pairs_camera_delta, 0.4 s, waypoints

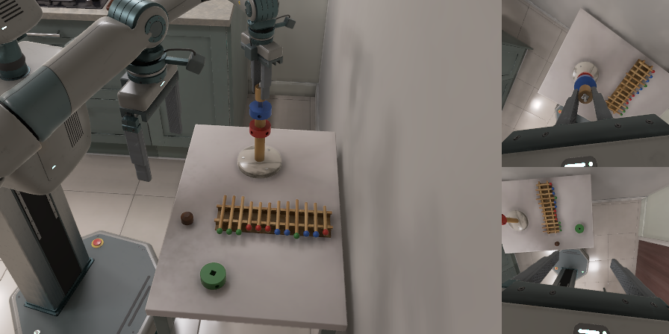R -169 -33 902, 0 72 69, -30 66 -69, 128. L 29 -217 1383, 0 72 69, 58 56 -59, 31. Base. Camera 1082, 0 -72 -69

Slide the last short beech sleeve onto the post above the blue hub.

R: position x=+0 y=+0 z=+0 rotation rx=+0.0 ry=+0.1 rz=-0.1 | L: position x=+0 y=+20 z=+19 rotation rx=-0.1 ry=-0.5 rz=-0.1 grip=+23 | base forward=+0 left=+0 turn_left=+0.0
